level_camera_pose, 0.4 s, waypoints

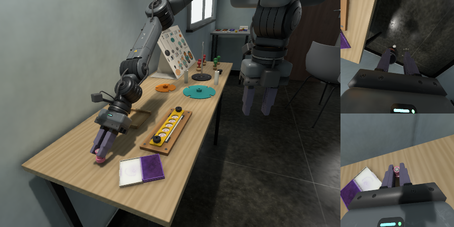R -222 364 414, -38 61 -70, -88 0 48, 16. L 211 242 421, 0 100 0, 100 0 -6, 38. Base. Camera 408, -2 51 86, 100 4 0
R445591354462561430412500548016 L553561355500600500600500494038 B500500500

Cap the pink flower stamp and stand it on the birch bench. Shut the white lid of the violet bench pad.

R453588364462561430412500547009
